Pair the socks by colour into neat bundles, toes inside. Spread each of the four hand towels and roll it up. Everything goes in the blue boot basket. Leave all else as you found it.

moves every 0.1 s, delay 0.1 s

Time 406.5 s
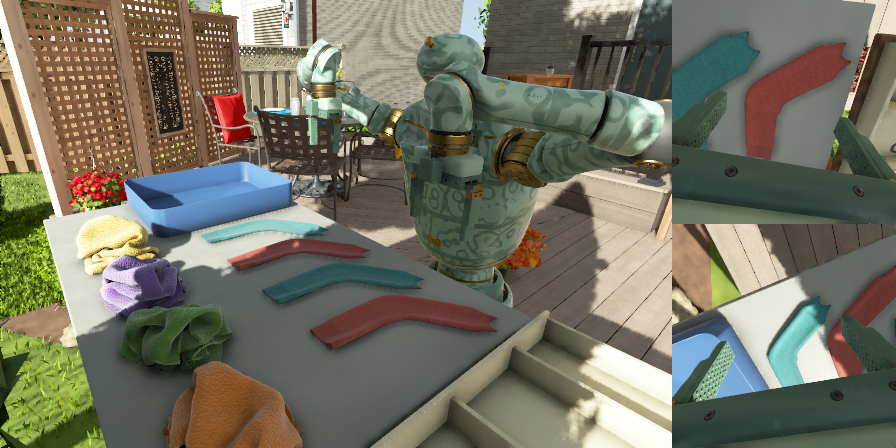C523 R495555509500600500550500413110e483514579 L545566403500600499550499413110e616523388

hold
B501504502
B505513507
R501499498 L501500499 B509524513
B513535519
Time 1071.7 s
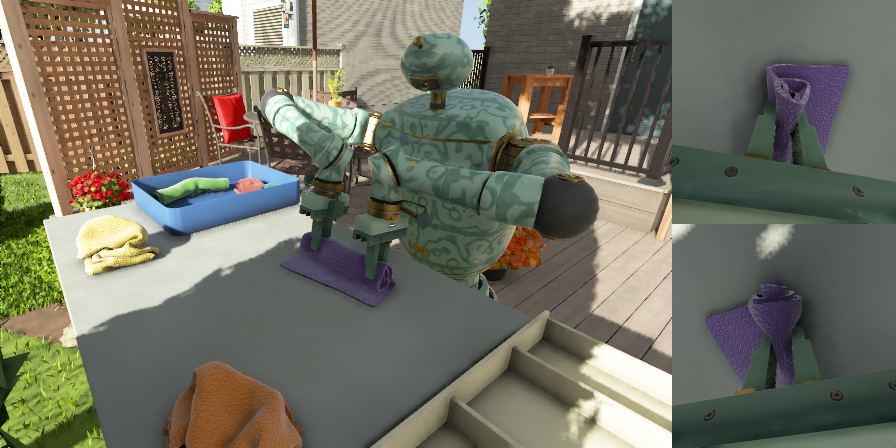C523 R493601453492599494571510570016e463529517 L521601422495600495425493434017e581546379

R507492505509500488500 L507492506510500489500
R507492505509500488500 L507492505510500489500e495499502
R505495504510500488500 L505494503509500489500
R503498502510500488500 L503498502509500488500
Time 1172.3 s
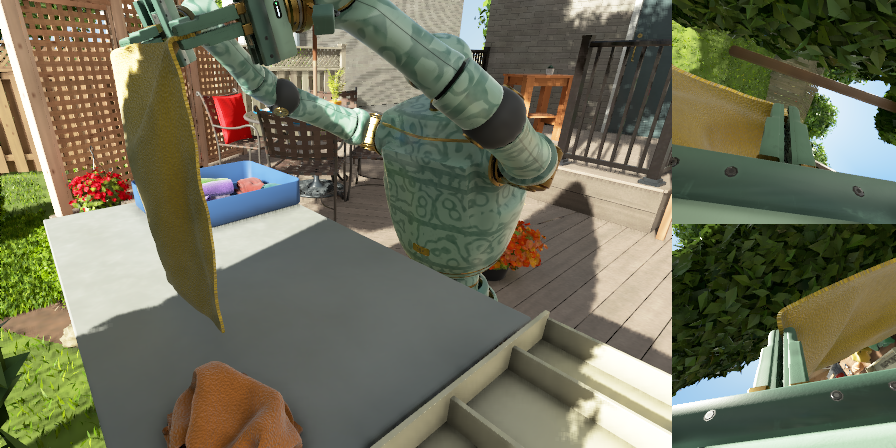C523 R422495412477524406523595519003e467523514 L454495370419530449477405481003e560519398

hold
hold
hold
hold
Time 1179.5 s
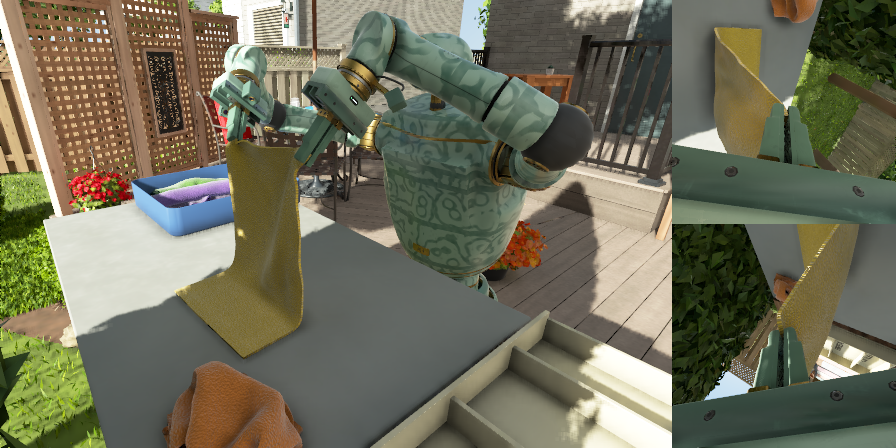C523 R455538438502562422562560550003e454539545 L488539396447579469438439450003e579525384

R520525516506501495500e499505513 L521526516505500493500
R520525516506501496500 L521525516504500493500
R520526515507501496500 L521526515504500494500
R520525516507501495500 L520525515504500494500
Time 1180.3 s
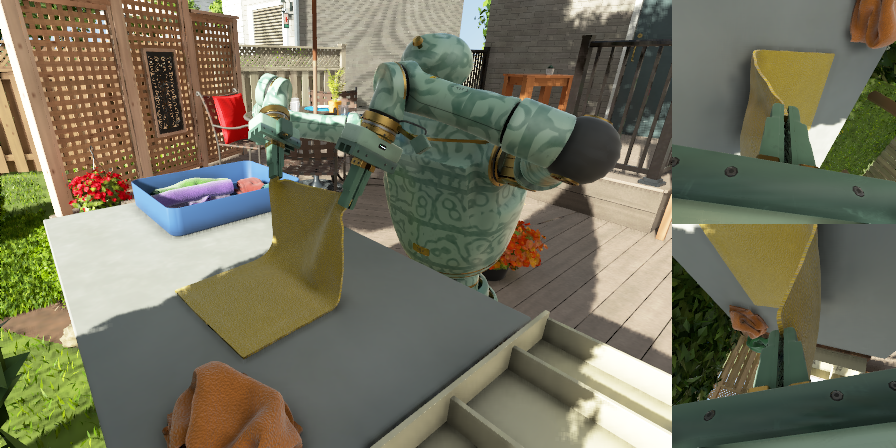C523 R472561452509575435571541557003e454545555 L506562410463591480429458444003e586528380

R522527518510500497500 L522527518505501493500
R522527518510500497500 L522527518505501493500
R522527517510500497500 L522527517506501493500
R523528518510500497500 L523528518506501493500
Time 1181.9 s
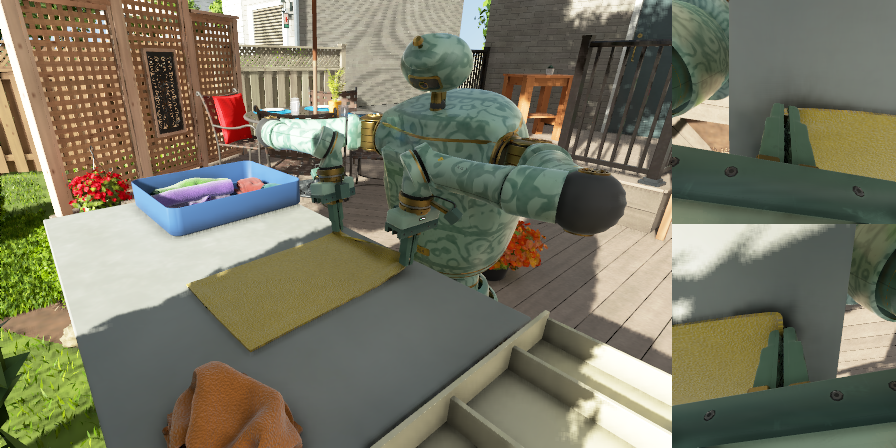C523 R505602479512598488573500569003e453550543 L539603436496600506419500442003e589545377

L501499501
hold
hold
hold
R499496500504499499500 L499496499501499495500
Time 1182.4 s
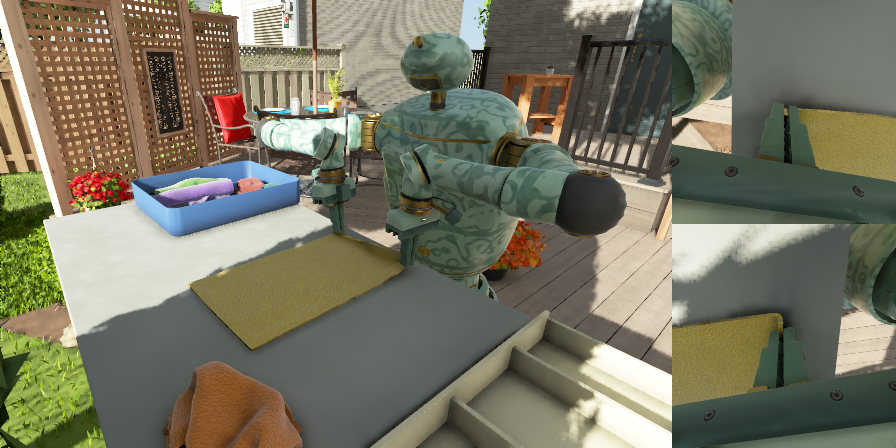C523 R505602479512599488572499569003e453550543 L539603436496600506419500442003e589546377

R498492499509498499500 L499493498502497491500
R497491499511498499500 L498492498502496489500
R496492499511498498500 L498492498502496489500
R491493495510498494500 L494492495504498489500
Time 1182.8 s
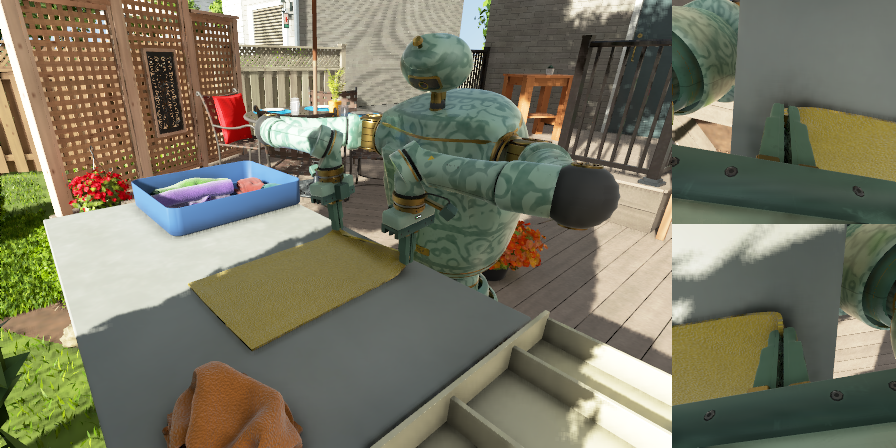C523 R503599478514599501571490570003e454546537 L538600435508599509422512438003e585541378

R487495490510499491500 L490494492508499489500
R484499487509500490500 L488499490509500489500
R484503487508499489500 L488503489508500490500
R485506489508499489500 L489505491508500490500
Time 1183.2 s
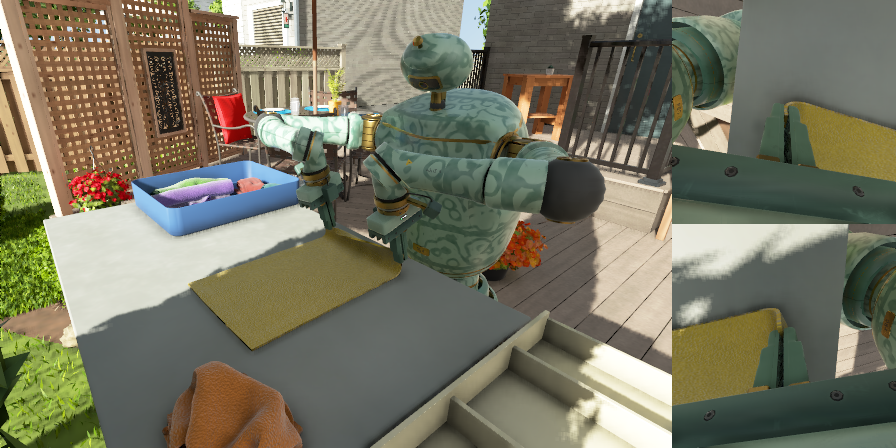C523 R497598474528595515566470568003e455546532 L534599431525595520427532440003e580542379

R486507490508500490500 L490507492508500490500
R488507491507500491500 L491507493508500491500
R490506493506499493510 L493505494507500492510
R494503495503499497506 L495502496503500496506
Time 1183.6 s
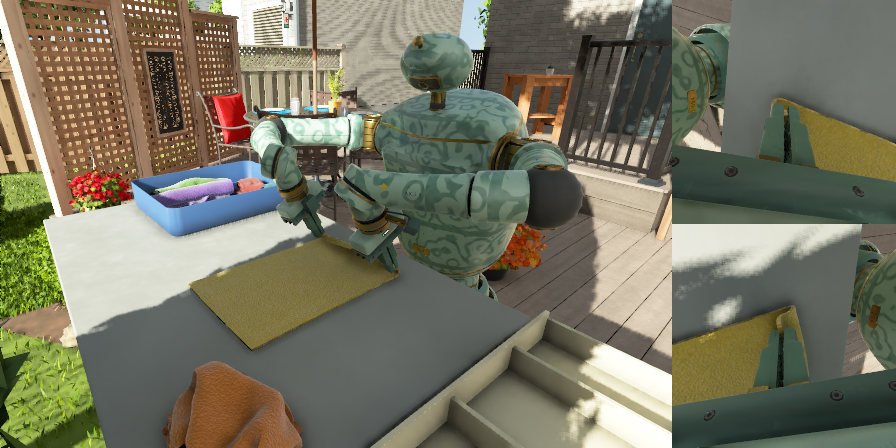C523 R491601469542587526560452564003e457548525 L529602428538587531433549445003e575546381

R497500497500500501506 L497500498499500500500
R498498498 L498499499498500502505
R497498498498500502510 L498499498498500502513
R497499498498500502500 L497499498498500502500
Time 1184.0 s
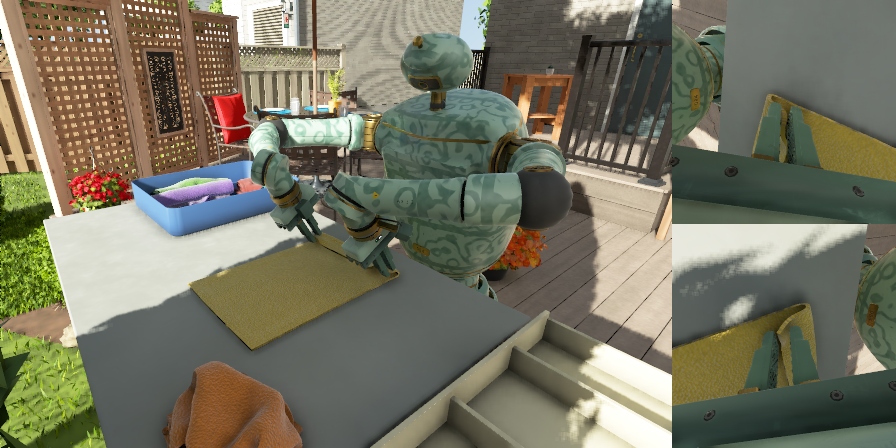C523 R490601468542587527559451564021e457548524 L528602426539587531433550445021e574545382

R497497498498500503510 L497497498498500503510
R495490496494501507500 L495490496494500508500
R494484495490501512503 L493483495490500512504
R500487498489501515500 L497486499489500514500
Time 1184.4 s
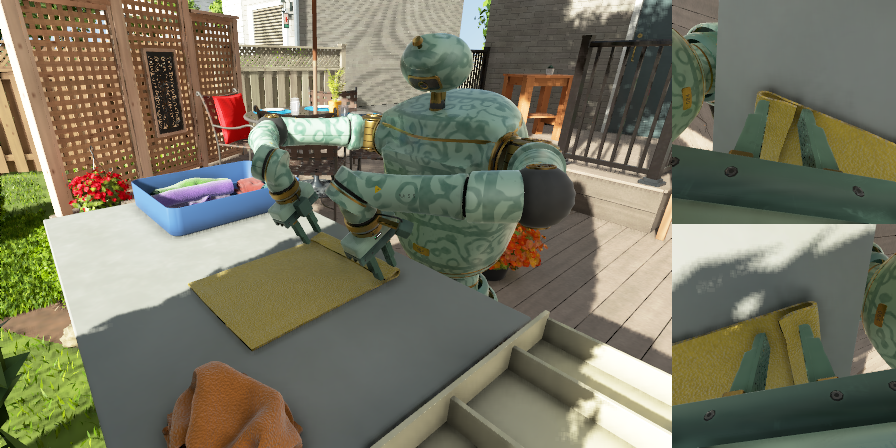C523 R487598466534592520564461567034e456544527 L526599425531592524429540442035e576542381

R507494502489501515504 L501494504489500514503
R510497503489501514500 L503498506489500514500
R511496504489501514503 L503497507488500514504
R511496504489501514500 L503496507488500514500
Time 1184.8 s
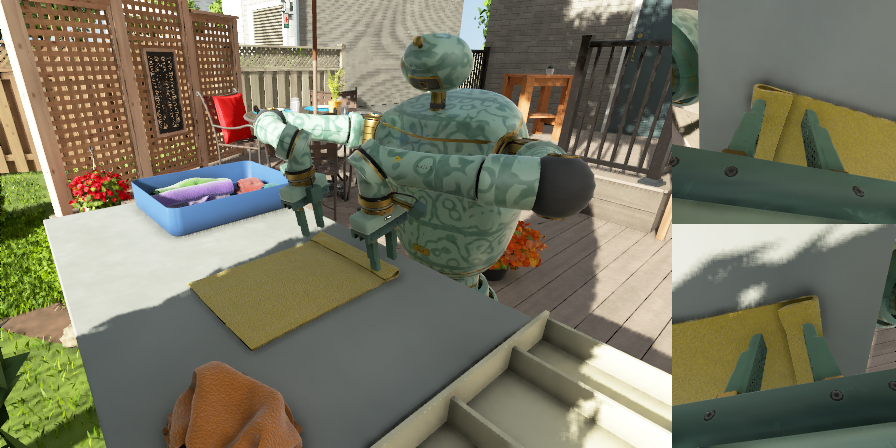C523 R490596466513599504570488570041e455542532 L526597426511599508423513437042e581539380

R511496504489501514504 L503497507489500514503
R511495504489500514500 L503497506489500514500
R510495504490500513500 L502496506490500513500
R507497503493501507500 L502497504494500508500
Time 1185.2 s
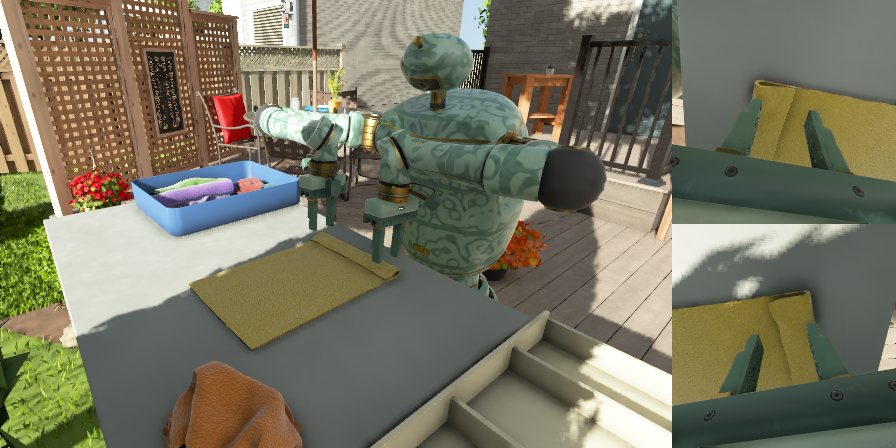C523 R495594468491599487571516569045e456539533 L527595429489599491424485437045e582536380

R503499501498500502500
hold
hold
R506511504506501497495e501502493 L503511510503500496497
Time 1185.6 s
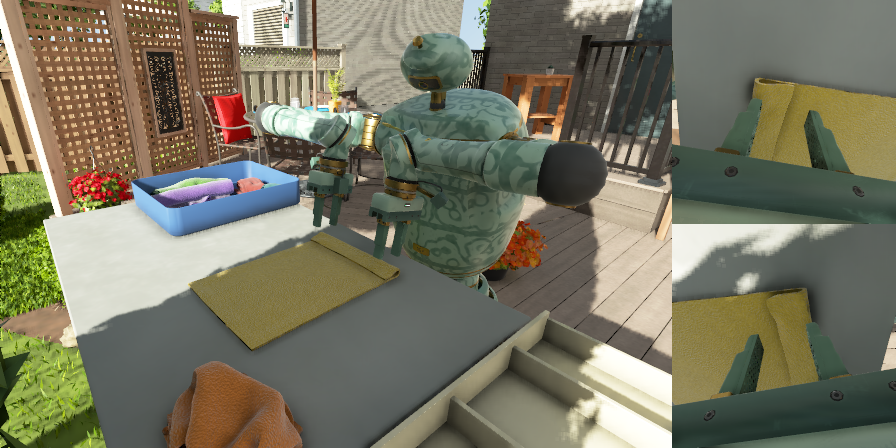C523 R496594469487598483570521568045e456538533 L527595429484598487424480438045e582536380

R511522506510502495500 L505521517506499492500
R507522504508501496500 L503521512505499494500
R503516502 L501515504e496516499
R501513501 L501512501
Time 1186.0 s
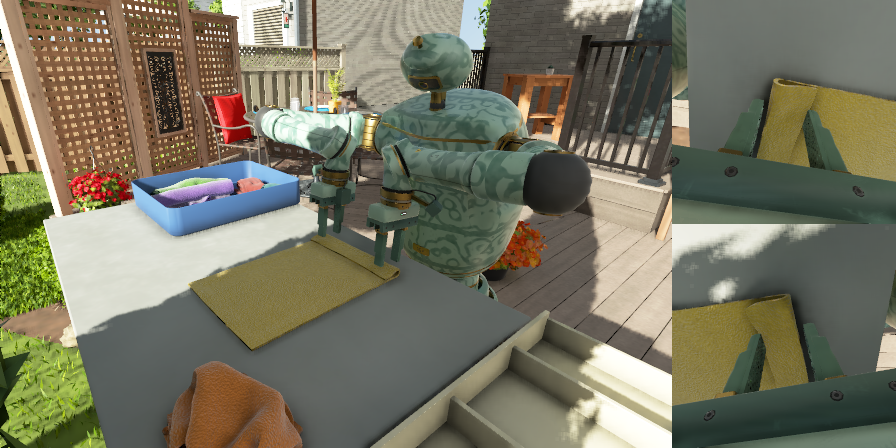C523 R498602470492600494572510569040e456542528 L528603434492599493424490436042e578542380

R500512501499500501495 L501512500500500500495
R499507500 L500507500499500501500
R499502499498500502494 L499502499498500503494
R498500499498500503500 L498501498498501503500
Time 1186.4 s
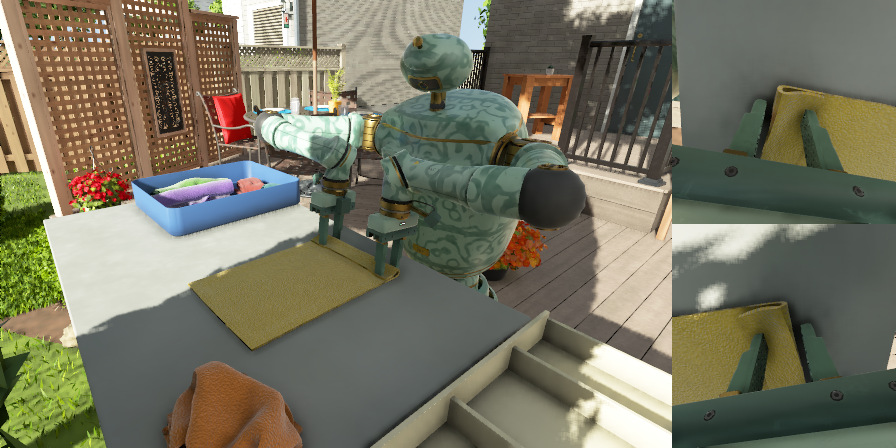C523 R498606470491599492572512569029e456544528 L528606434491599492424488436031e578544380

R498500499498500503494 L498501498498500503493
R498501498498500503500 L498500498498500503500
R499501499498500503496 L498500499498500502496
R499500499498500502500 L498501498498500502500
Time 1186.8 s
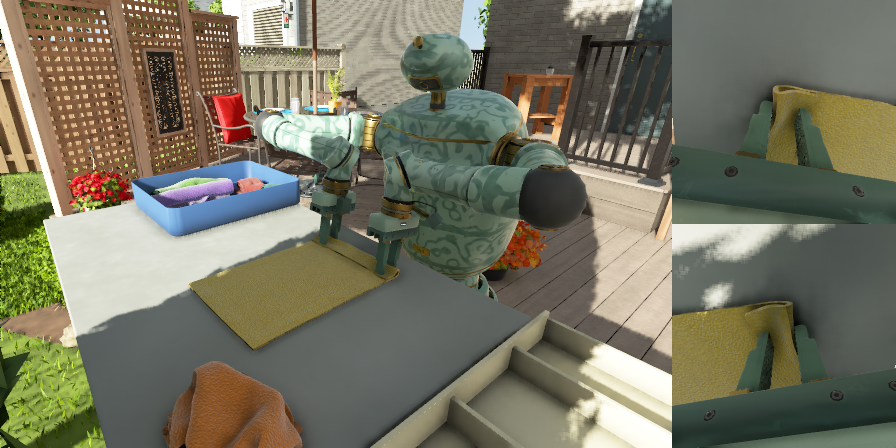C523 R497606469486598489571517568020e456543528 L527607433486598489424483437021e577545380

R498500499499500501494 L498500498498500502494
R498500499499500501500
R498501499499500502495 L499500498499500501494
R498501499499500502500 L498500498499500501500
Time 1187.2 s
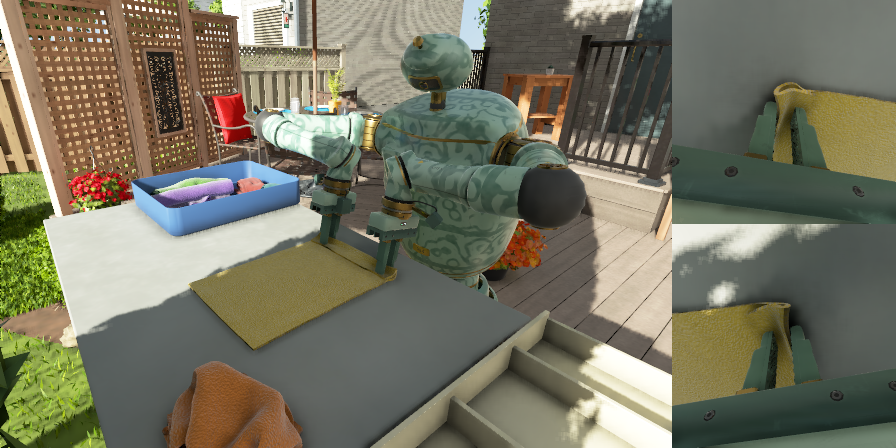C523 R497606469484598487571520568013e456543528 L526606433484598487425480437013e577544380

R499500499 L498501498498500501500
R499500499499500501500 L499501499499500501500
hold
hold
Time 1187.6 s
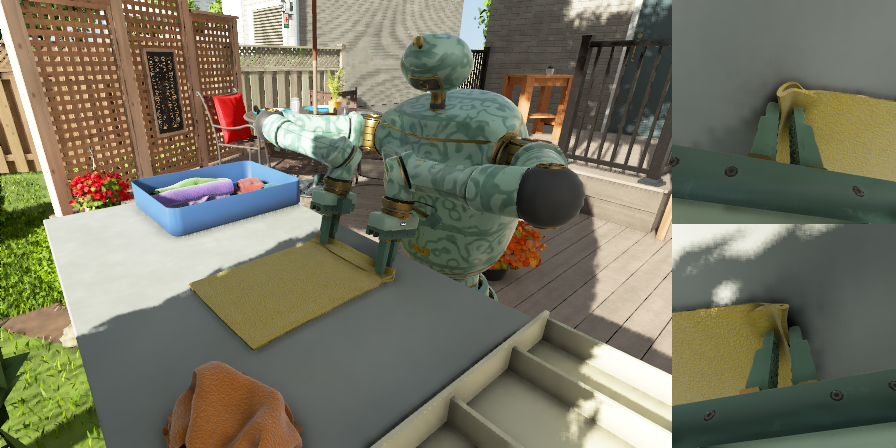C523 R496605468483597485570523567013e456543528 L526606432482597486425477438012e577544380

R500501500500500500495 L500501499500500500495
R499501500
L500501499
R499501500 L500501499
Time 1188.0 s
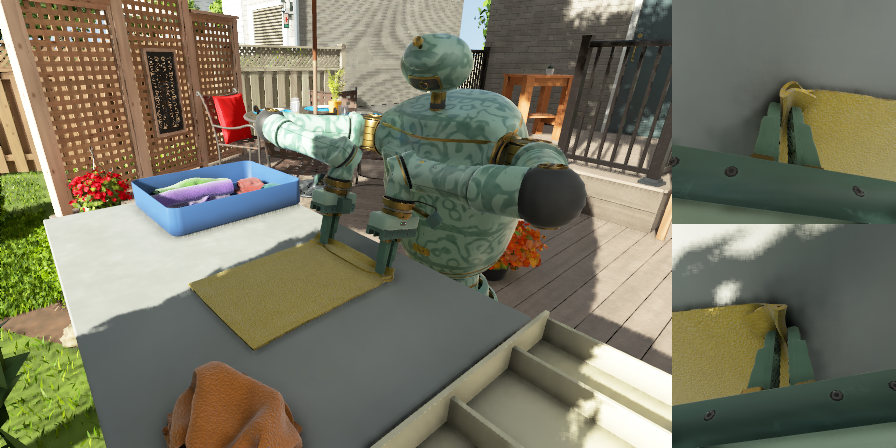C523 R496605468482597485570523567009e456543528 L526606432482597486425477438009e578544380

hold
hold
R500501500501500500495
R499501499501500500495
hold
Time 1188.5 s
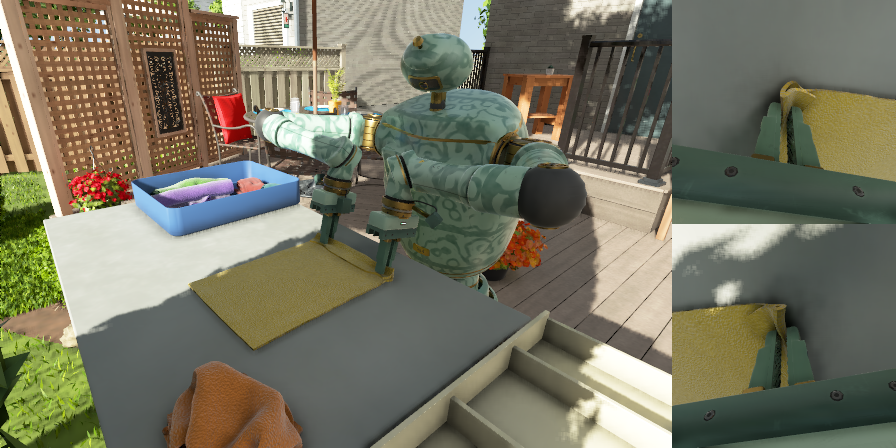C523 R496605468482597486570523568007e456543528 L526606432482597486425477438009e578544380

L500502499
hold
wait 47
R500501500503500496500 L500499499502500496500
R500499500505500493500 L500497499505500492500
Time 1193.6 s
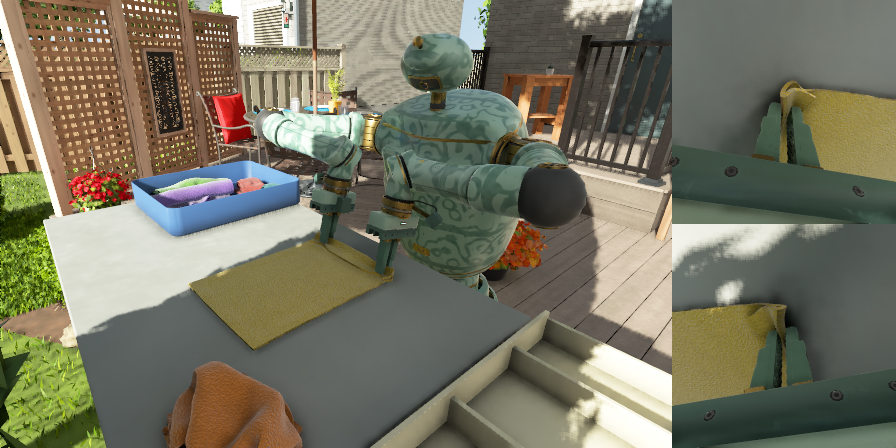C523 R496605468484598487571520568006e456543528 L526605432484598487425479438008e577544380

R500498500507500492500 L501496499507500491500
R501496500507500491500 L502495499507500491500
R501496501507500491500 L501495499507500491500
R500497501508500490500 L500496500508500491500
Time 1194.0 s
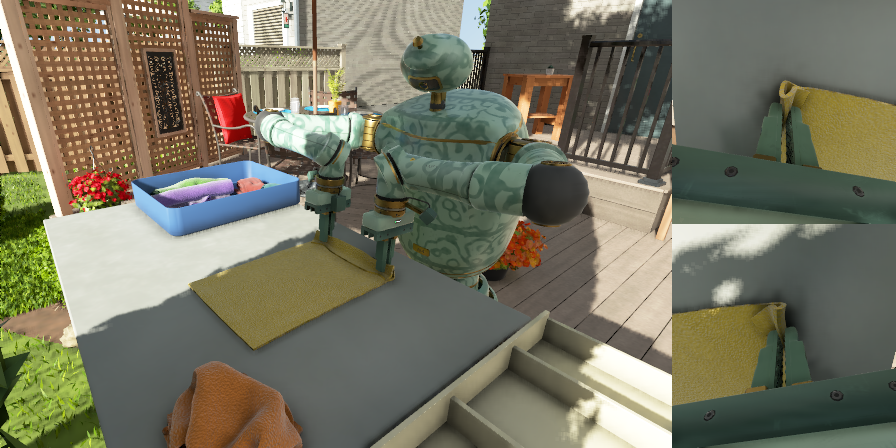C523 R496603468497600497572504569005e456544528 L526604432498600497423496436007e578543380

R500497500508501490500 L500496501508500490500
R501496500508500490500 L500496500508500490500
R500496501508500490500 L500496500508500490500
R500497501508500490500 L500497500508500490500
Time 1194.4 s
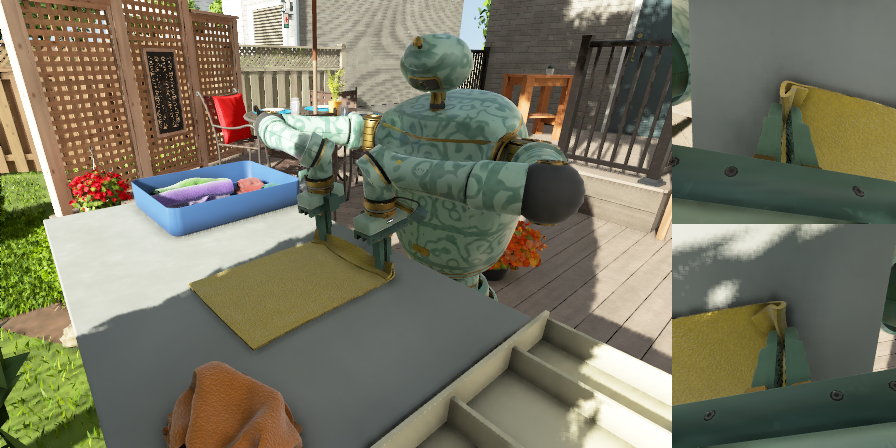C523 R496602468512599510572484568005e456545527 L526602432513599510424516437007e576543381

R500498500508500490500 L500497501508500490500
R500498500508500490500 L500497500508500490500
R499499500508500490500 L499498499508500491500
R499500499507500491500 L498499499507500491500
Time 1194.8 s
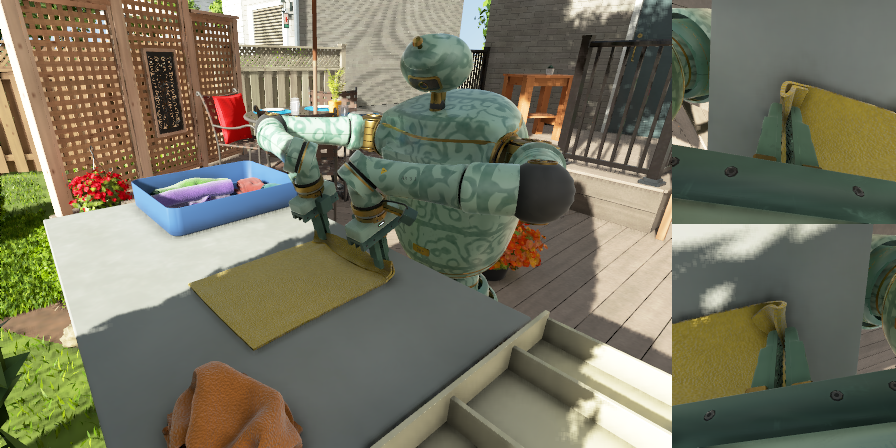C523 R496601468527594522568466565005e457546524 L525601431527594521428535440007e574543382

R498500498507500491500 L498500499507500491500
R498500498507500492500 L498501498507500492500
R496501497506500493500 L496501496505500493500
R494501496504500495500 L493501494504500495500
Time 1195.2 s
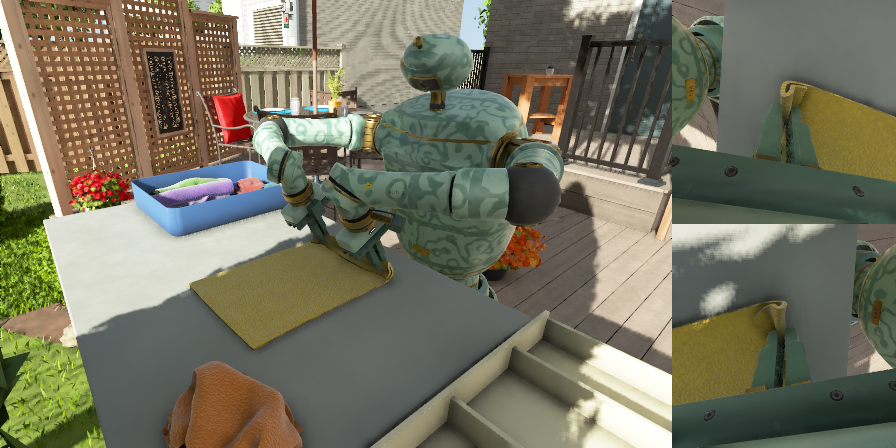C523 R494601467538587531562451561005e458547520 L524601430539587530433549444007e570545384

R494502496 L493502495502500497500
R495502496501500499500 L495503496
R496502497 L496503496500500499500
R496502497501500499510 L496503497501500499503
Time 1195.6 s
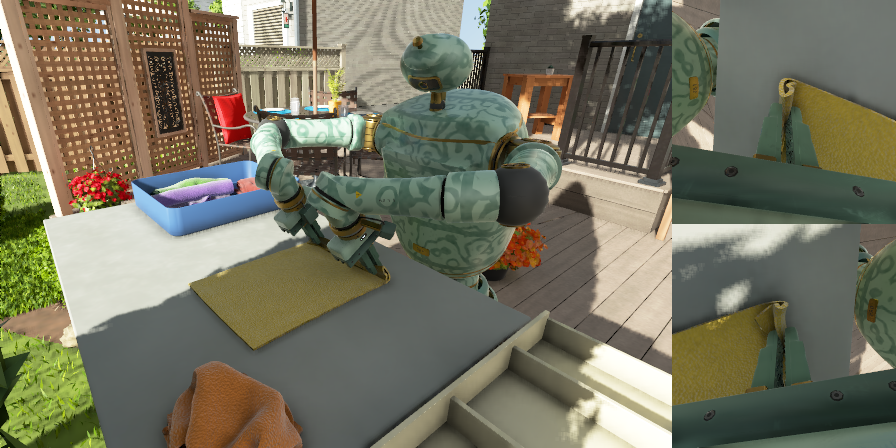C523 R492602465541585533561448560005e459547518 L521602428542585532435553445007e567546385

R496501497500500500504 L497501497500500500500
R497499497499500502512 L498499497499500502509
R497498498498500502500 L497498498498500502500
R497499498498500502515 L497499498498500502508
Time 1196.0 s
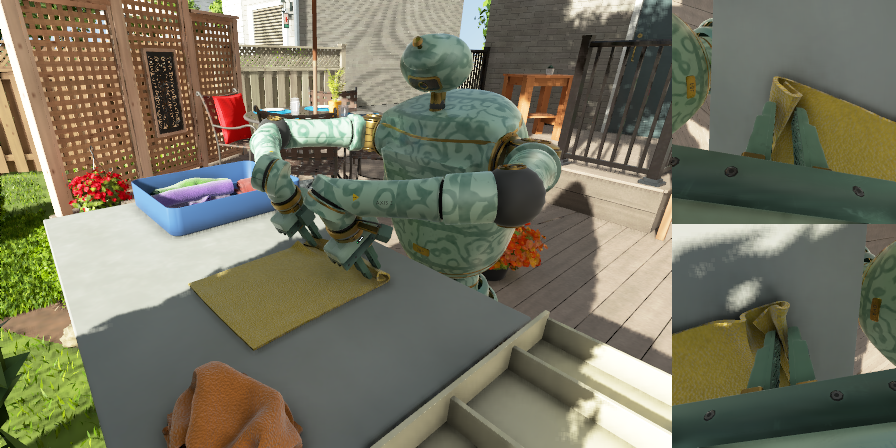C523 R490602463540586532561449560017e459547517 L520603427541586532434551445018e566546386

R497499498499500502500 L497499498498500502500
R497497497498500503510 L497497497498500503510
R495490496494500507500 L495490496494500507500
R493484495490500512504 L494484495490500512504
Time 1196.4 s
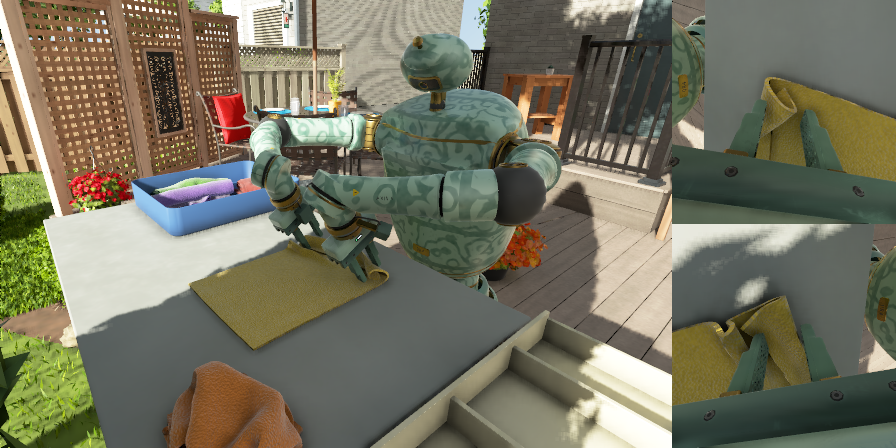C523 R488600462535590528564456562035e459545518 L517601425535590527431544443036e567544385

R497487498489500514500 L498487498489500514500
R502493501489500515504 L502493502488500515503
R504496502488500515500 L504497503488500515500
R504496503488500514503 L504497503489500514503
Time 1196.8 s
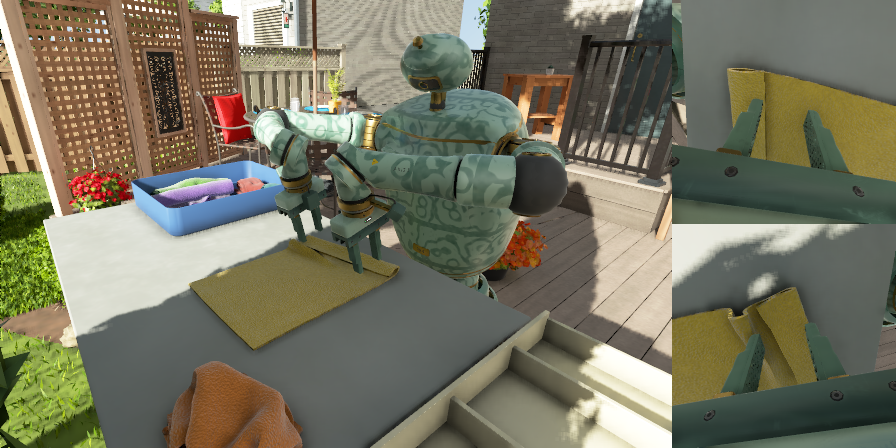C523 R488596462513599511571483568043e457540524 L517597425514599510424517437043e574540382

R505496504488500514500 L504496504488500514500
R504496503488500515504 L504496504488500515504
R504495503489500515500 L505496503489500514500
R504495503490500513500 L504495503490500513500
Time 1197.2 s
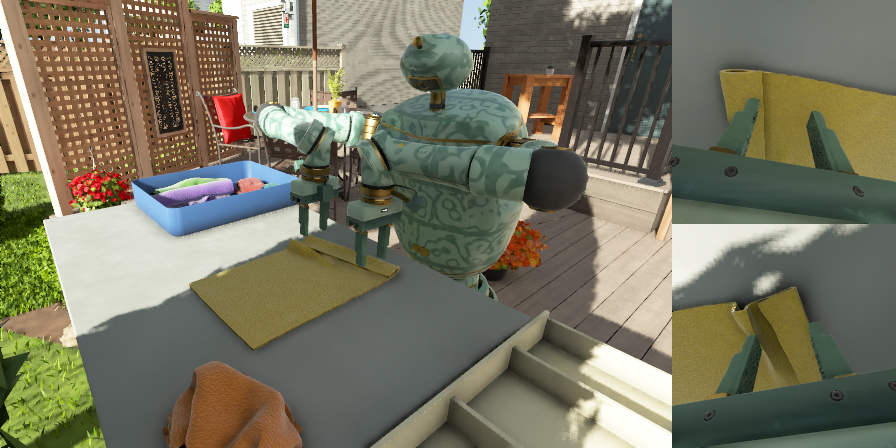C523 R490595463491599493572512568050e457537529 L519595426491599493424489437050e578537381

R503497502493500508500 L503497502493500508500
L501499501
L500500500500500500500
hold
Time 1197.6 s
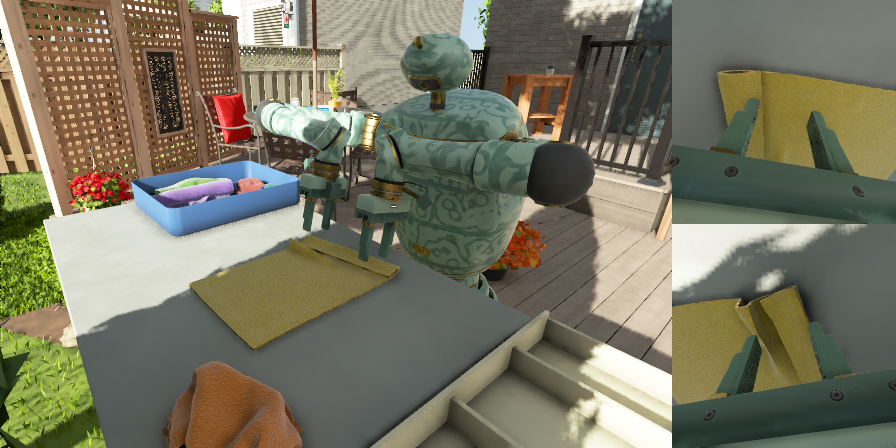C523 R490594463484598486571521567050e457536529 L519595427484598487425479437050e579536381

R501499501501499500497 L502500502500500500497
R501503502502496499500 L506503507501496499500
R501507503503492497495 L510507512503492497495
R501508503503491496500 L512508514503491497500
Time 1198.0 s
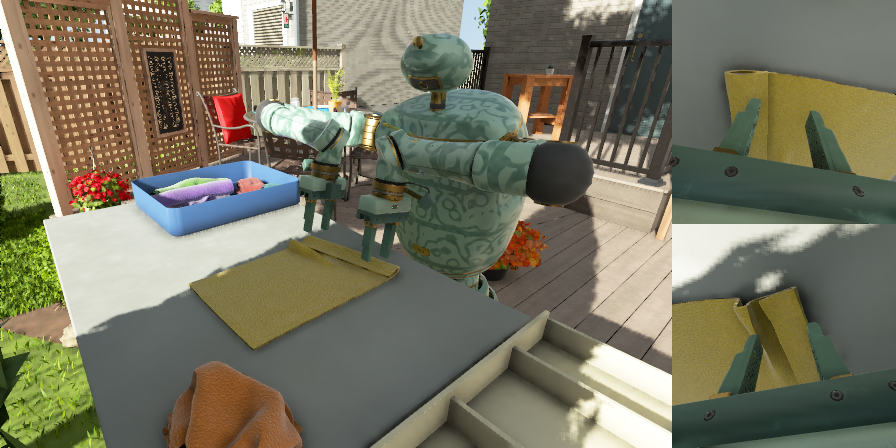C523 R490596464486598488567518572044e456537530 L522596430487598488428482433045e578536381

R501508503503491497497 L513508515503491497497
R502507503504491497500e500500501 L514509515504491497500
R502508503504491497500 L513509513503492497500e495506501
R501510502 L507510508502495498500e495508501
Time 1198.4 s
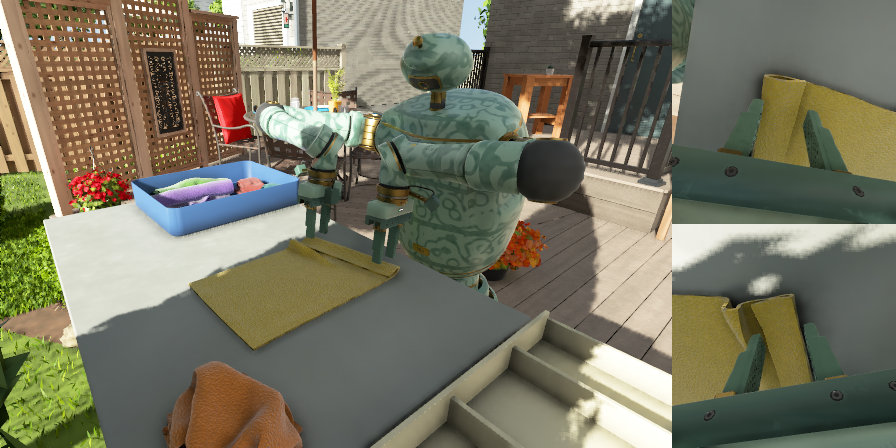C523 R491599465493599492557511582041e456538530 L528600436492599491437488423042e575536382

R500513501500498499500 L502512503
R500513501 L501513501
R501512501500500500494 L501512501500501500494
R500507499499501501500 L499507500499501501500
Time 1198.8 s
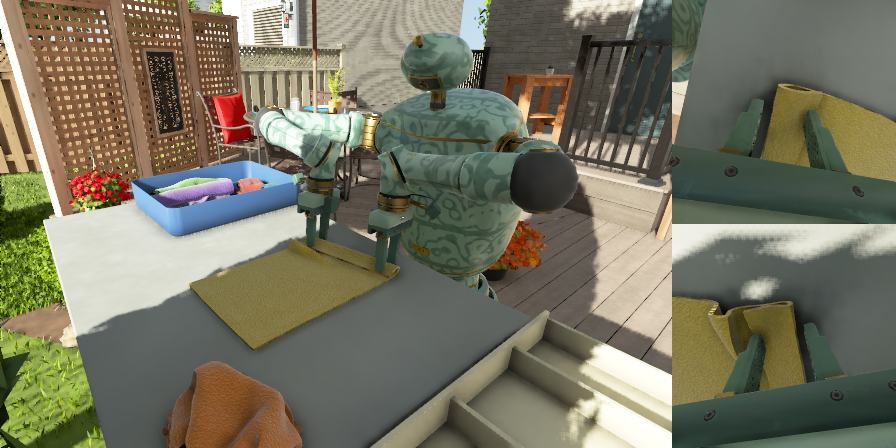C523 R491605466494600493556510583037e456542530 L528606436493599492438489422037e574540382

R499502498498500502493 L499502498498500502494
R499500499497500503500 L499500498497500502500
R499500499497500503493 L499501498497500502493
R498500498497500502500 L498501498497500503500
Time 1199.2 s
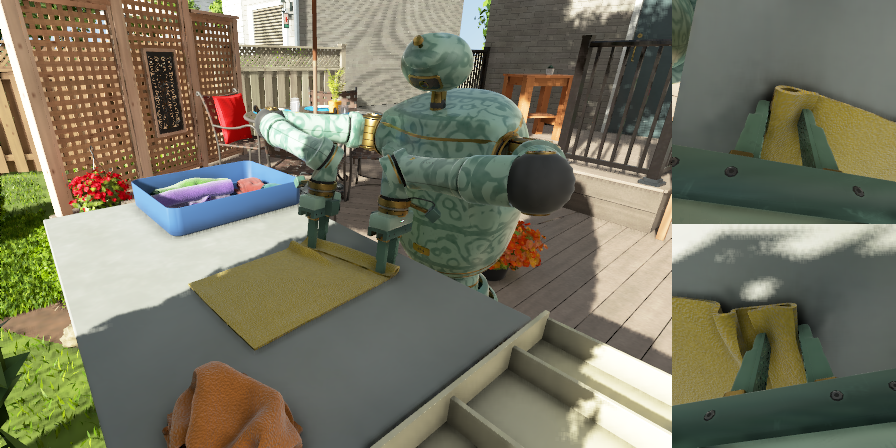C523 R490606465490599489555515582024e456542530 L527607436490599488438485423024e574540383

R498500498497500502496 L498500497498500502496
R499500498498500502500 L498500497498500501500
R499500499499500501495 L499500498498500501494
R499500499499500501500 L499500498498500502500
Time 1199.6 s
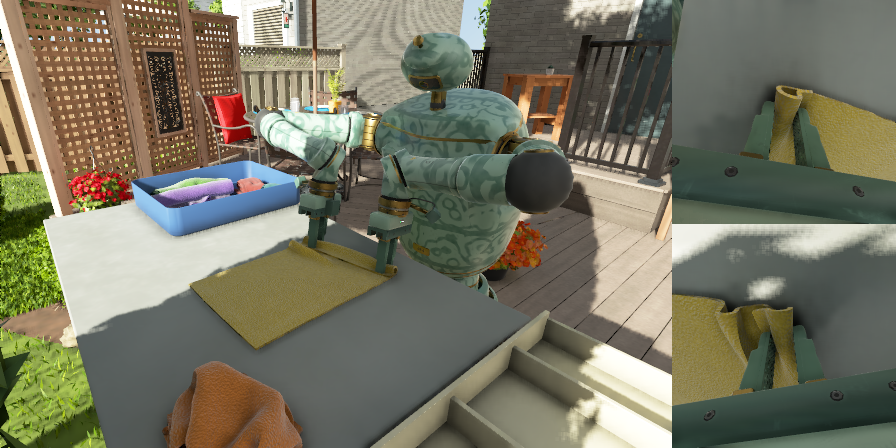C523 R490605464488598485555519581016e456542531 L527607435488598485439480423016e573539383

R499500499499500501494 L499500498499500502494
R498500498499500501500 L499500498499500501500
R498500498498500501500
R499500499499500501500 L499500499499500501500
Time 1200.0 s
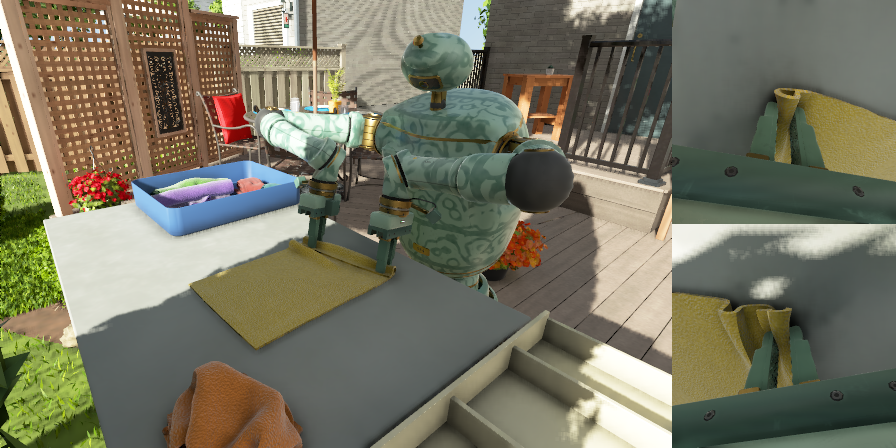C523 R489605463486598483555521581013e455542531 L526606434486598483439478424014e573539383

hold
hold
R500501500500500500490 L500500500500500499490
R500500500
